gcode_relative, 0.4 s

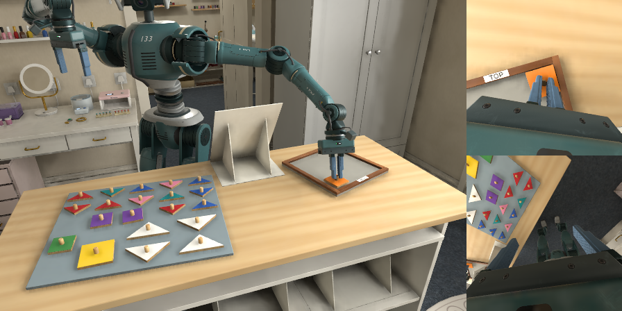R 416 18 405, 0 0 -100, 0 -100 0, 110. L 77 803 48, 32 22 -92, 57 -82 0, 11. Base. Camera 1074 1006 613, -76 -47 -45, -51 86 -4

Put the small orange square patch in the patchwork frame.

T2 G91 G1 X3.2 Y1.5 Z-6.4 A0.0 B0.0 C0.0 S0.0
